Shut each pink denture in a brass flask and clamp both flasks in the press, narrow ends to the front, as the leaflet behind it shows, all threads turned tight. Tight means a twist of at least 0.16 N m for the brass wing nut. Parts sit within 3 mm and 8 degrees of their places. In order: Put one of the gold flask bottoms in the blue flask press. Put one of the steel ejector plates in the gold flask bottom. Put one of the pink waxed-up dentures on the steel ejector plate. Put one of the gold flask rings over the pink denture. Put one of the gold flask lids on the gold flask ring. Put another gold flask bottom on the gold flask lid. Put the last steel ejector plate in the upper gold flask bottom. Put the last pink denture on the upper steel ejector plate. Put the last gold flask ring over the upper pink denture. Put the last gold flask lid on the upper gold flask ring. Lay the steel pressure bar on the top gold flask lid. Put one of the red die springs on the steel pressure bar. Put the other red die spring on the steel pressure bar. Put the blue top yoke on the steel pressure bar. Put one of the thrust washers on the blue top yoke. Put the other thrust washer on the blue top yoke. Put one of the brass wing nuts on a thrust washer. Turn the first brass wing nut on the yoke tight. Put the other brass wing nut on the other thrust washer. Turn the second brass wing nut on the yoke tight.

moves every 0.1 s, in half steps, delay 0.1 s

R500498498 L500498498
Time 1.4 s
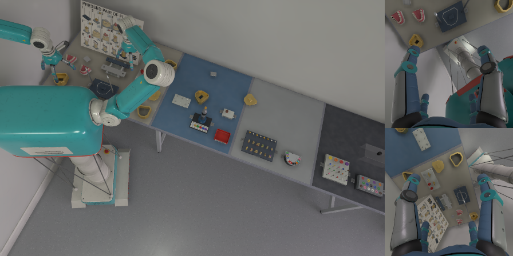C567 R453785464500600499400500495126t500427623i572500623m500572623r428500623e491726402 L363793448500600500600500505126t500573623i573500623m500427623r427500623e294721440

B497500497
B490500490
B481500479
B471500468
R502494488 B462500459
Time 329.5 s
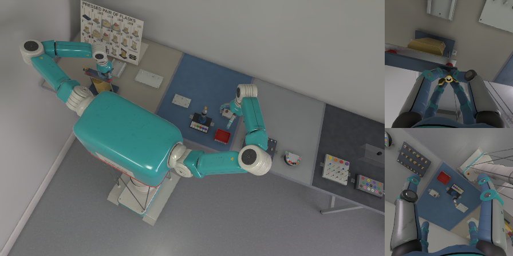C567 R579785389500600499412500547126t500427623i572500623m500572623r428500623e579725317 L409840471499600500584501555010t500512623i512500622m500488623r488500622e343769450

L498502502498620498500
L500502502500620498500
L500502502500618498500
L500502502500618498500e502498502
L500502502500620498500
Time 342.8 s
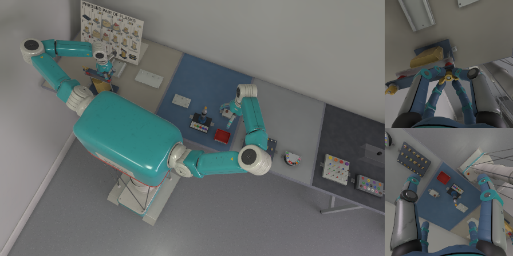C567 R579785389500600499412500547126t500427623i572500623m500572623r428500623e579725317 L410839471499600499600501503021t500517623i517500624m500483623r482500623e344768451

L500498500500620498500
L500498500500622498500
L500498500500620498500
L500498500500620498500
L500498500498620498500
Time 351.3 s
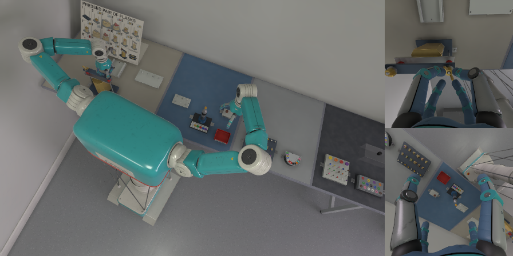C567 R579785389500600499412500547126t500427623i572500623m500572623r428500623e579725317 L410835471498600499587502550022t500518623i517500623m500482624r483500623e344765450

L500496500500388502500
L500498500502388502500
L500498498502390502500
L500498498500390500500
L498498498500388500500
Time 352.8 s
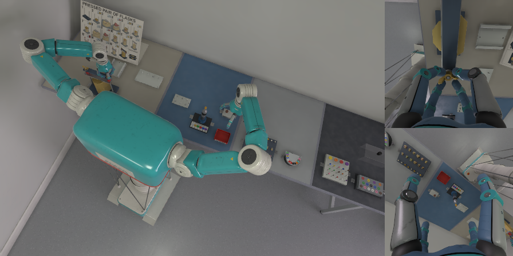C567 R579785389500600499412500547126t500427623i572500623m500572623r428500623e579725317 L409839471499600499464500593023t500518623i517500623m500482624r483500623e344767451

L500498498500620498500t500499500
L498498500500620498500
L498498500500620498500
L498498500500620498500
L498498500500618498500
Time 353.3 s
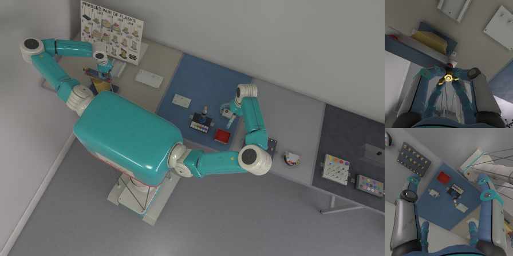C567 R579785389500600499412500547126t500427623i572500623m500572623r428500623e579725317 L410839471499600499567501574022t500517623i517500623m500482623r483500623e344766451

L500498500500620498500
L500498500500620500500
L500498500500620500500m500501500e502494502
L498498500500618498500
L500496500498618498500m500501500
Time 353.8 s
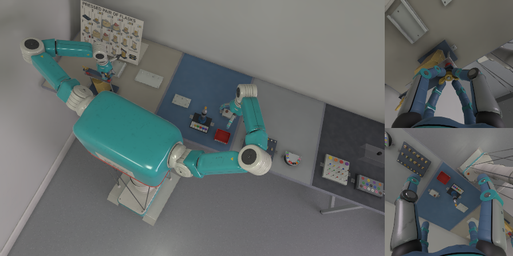C567 R579785389500600499412500547126t500427623i572500623m500572623r428500623e579725317 L410840471498600499596501472021t500517623i517500623m500482623r483500623e344766451

L500498500498618498500
L500498500500620498500t500501500
L500498500500620498500t500501500
L500498500500620498500t500499500
L500498500498618498500t500499500
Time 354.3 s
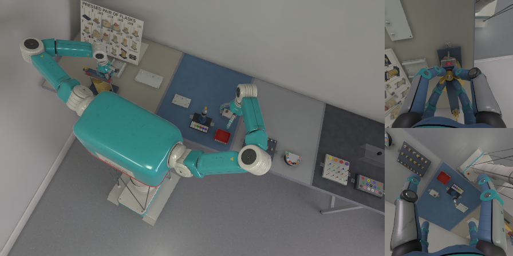C567 R579785389500600499412500547126t500427623i572500623m500572623r428500623e579725317 L409839471499600500518500402022t500518623i517500623m500483623r483500623e344766451

L500498498498618498500
L500498498500620498500e500496500
L498498500500612498500t500499499m500499500
L498498500500572500500t500499499
L500498500500526500500
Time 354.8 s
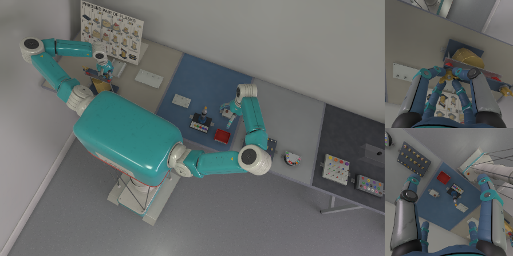C567 R579785389500600499412500547126t500427623i572500623m500572623r428500623e579725317 L410839471499600499421499438022t500518623i517500623m500483623r483500623e344766451

L500498500
hold
L498496500500496500500
L498488500500478500500
L500480500500456502500t500498500
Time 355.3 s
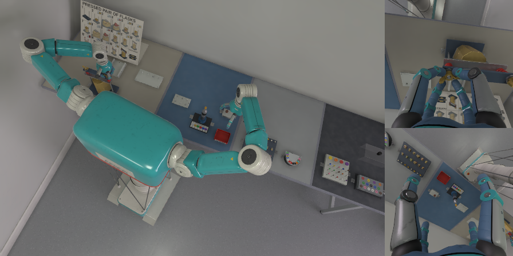C567 R579785389500600499412500547126t500427623i572500623m500572623r428500623e579725317 L410839471499600499415499447022t500518623i517500623m500482623r483500623e344766451

L500476500500436502500
L500476498502420502500t500499500
L500484498502404502500t500501500
L500492498500392500500
L500498500500386500500
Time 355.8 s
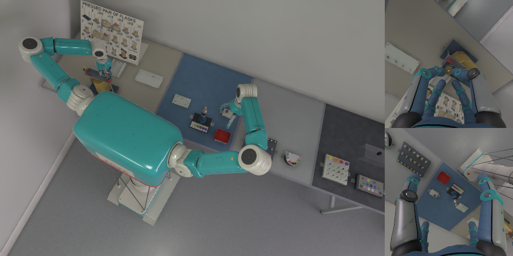C567 R579785389500600499412500547126t500427623i572500623m500572623r428500623e579725317 L410835471498600500464499407021t500516623i517500623m500482623r483500623e344765450

L498498500500386502500e502492500
L500498498500386502500
L500496500502386502500
L500498498500386502500
L498498498500386502500
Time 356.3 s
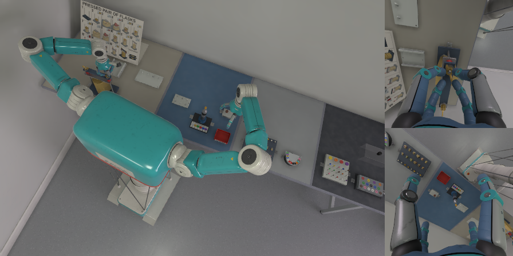C567 R579785389500600499412500547126t500427623i572500623m500572623r428500623e579725317 L410835471499600499563500423022t500517623i517500623m500482623r483500623e344764450

L498498500502386502500
L500498500502388502500
L500498498502386502500
L500498498500386500500
L500498498500388500500
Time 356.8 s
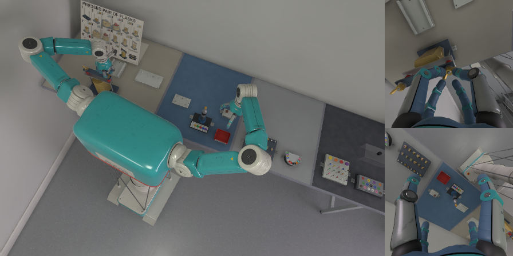C567 R579785389500600499412500547126t500427623i572500623m500572623r428500623e579725317 L410835471498600499598502518022t500517623i517500623m500482623r483500623e344764450

L498500500500396502500
L500508500500434502500
L500518500
L500520498500506500500
L500518498500520500500
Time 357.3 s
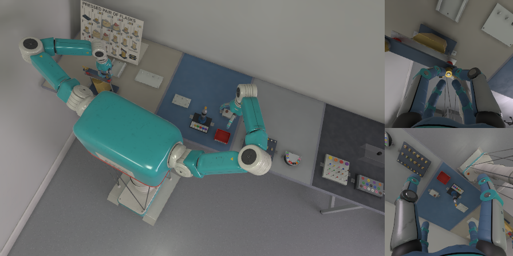C567 R579785389500600499412500547126t500427623i572500623m500572623r428500623e579725317 L410837471499600499563502578022t500517623i517500623m500482623r483500623e344766450

L498510498500516500500
hold
hold
hold
L500496500500532500500e502492502
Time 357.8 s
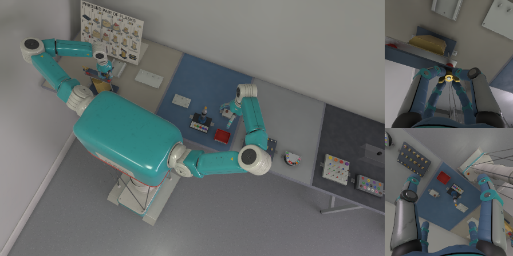C567 R579785389500600499412500547126t500427623i572500623m500572623r428500623e579725317 L409840471499600499570502571022t500517623i517500623m500482623r483500623e344767451

L500496500500562498500
L500498500500572498500
L500498500500572498500
L500498500500574498500
L500498500500572498500m500501500
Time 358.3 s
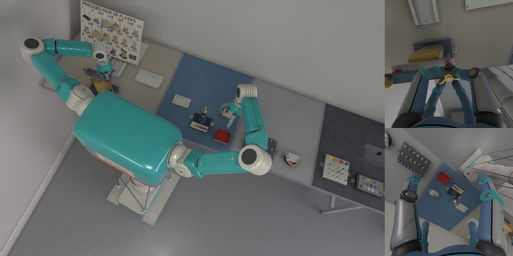C567 R579785389500600499412500547126t500427623i572500623m500572623r428500623e579725317 L410839471499600499597501523022t500517623i517500623m500482623r483500623e344766451

L500498500500558500500
L498498500500544500500
L500498502500538498500
L500498500500536498500
L500498500500536500500
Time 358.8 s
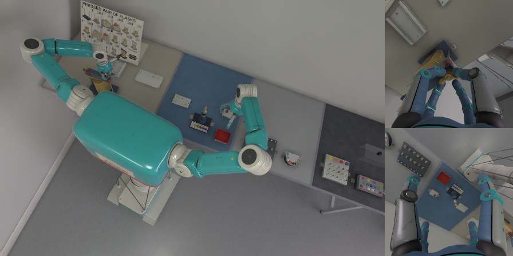C567 R579785389500600499412500547126t500427623i572500623m500572623r428500623e579725317 L409839471499600499597501476023t500518623i517500623m500482623r483500623e344766451

L500500502500534500500
L500498502500526500500m500502500
L500498500500518498500t500498500
L500498500500496500500
Lm500502499
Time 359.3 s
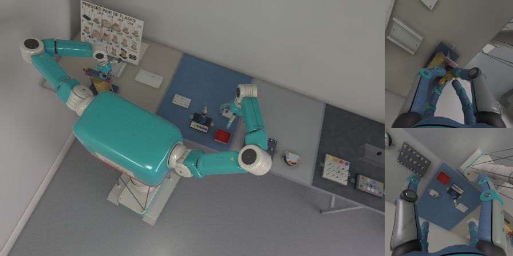C567 R579785389500600499412500547126t500427623i572500623m500572623r428500623e579725317 L409839471499600499590501456023t500519624i517500623m500482624r483500623e344766451

hold
Lt500498499
hold
L500500500500502500500
L500498500500508500500t500498499
L500498500500512500500
hold
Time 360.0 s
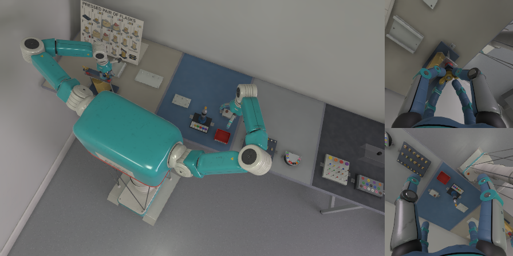C567 R579785389500600499412500547126t500427623i572500623m500572623r428500623e579725317 L409839471498600499590501456023t500518623i517500623m500482623r483500623e344766451

hold
Lt500503499i506500501m500497499r495500501
Lt500505499i507500501m500495499r494500501
Lt500506499i506500500m500494499
Lm500494500r497500500
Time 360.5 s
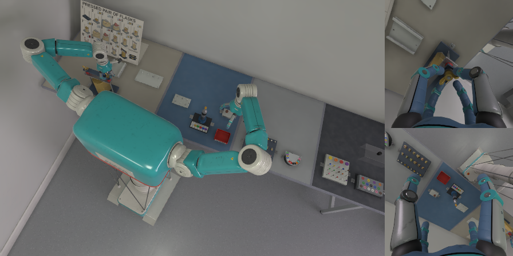C567 R579785389500600499412500547126t500427623i572500623m500572623r428500623e579725317 L409840471498600499589501455027t500521622i522500623m500480622r478500624e344767451

L500494500t500504500m500495501
L500486500t500501500m500497500
L502474500t500499501m500500501
L510454500
L524440502
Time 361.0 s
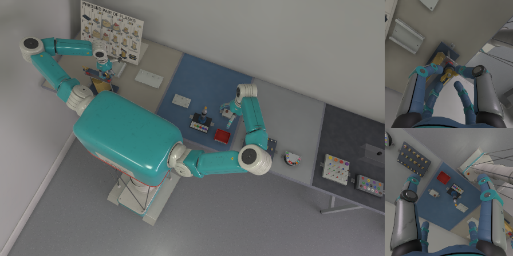C567 R579785389500600499412500547126t500427623i572500623m500572623r428500623e579725317 L410836471498600499589501455036t500524623i524500623m500475623r477500623e344765451

L544444506m500501500
L566458511
L584476515m500501500
L588490515500502500500
L574498511
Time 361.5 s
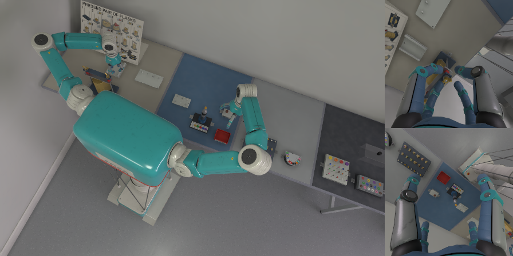C567 R579785389500600499412500547126t500427623i572500623m500572623r428500623e579725317 L426825474498600499589501454034t500524623i524500623m500476623r477500623e354768460

L552502504500500500500
L524502500
L506500500
hold
hold
L524492494t500505500i505500500m500495500r495500500
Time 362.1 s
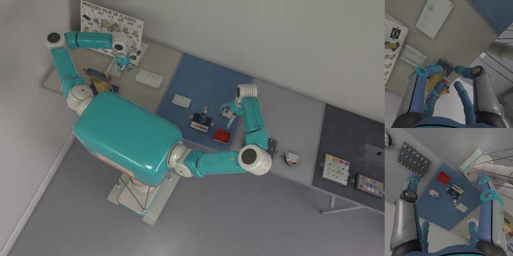C567 R579785389500600499412500547126t500427623i572500623m500572623r428500623e579725317 L436826475498600499589501454034t500524623i524500623m500476623r477500623e366773468

L554486490t500513500i513500500m500487500r487500500
L586478487t500521500i521500500m500479500r479500500e586504535
L606476483t500518500i519500500m500481500r481500500e606502535
Re498498500 L606476481e608498529
L594478483
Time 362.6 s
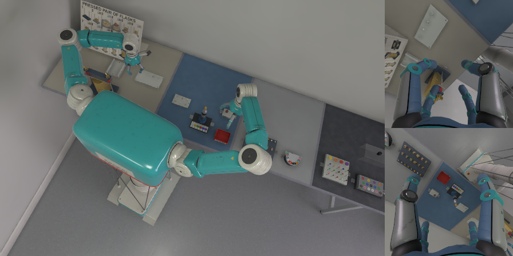C567 R579785389500600499412500547126t500427623i572500623m500572623r428500623e579724317 L453822473498600499589501454070t500542624i541500623m500459624r459500624e382774474

L570482487i502500500
L548486490
L524492494500500500500
hold
hold
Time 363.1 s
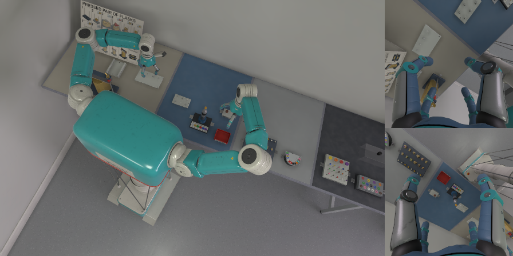C567 R579785389500600499412500547126t500427623i572500623m500572623r428500623e578724317 L470819471498600499589501454080t500547623i547500623m500453623r454500624e400773477

hold
hold
hold
hold
hold
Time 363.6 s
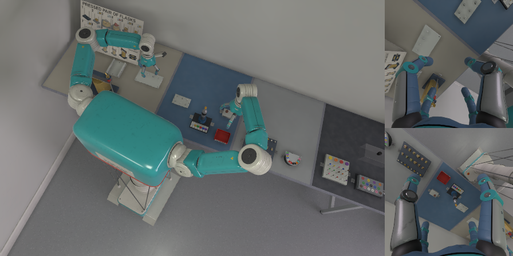C567 R579785389500600499412500547126t500427623i572500623m500572623r428500623e578724317 L470819470498600499589501454080t500547623i547500623m500453623r454500624e400773477

hold
hold
hold
hold
hold
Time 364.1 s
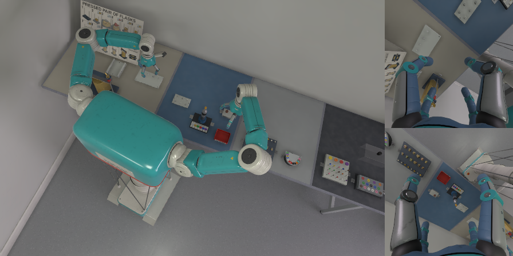C567 R579785389500600499412500547126t500427623i572500623m500572623r428500623e578725317 L470819470498600499589501454080t500547623i547500623m500453623r454500624e400773477

done
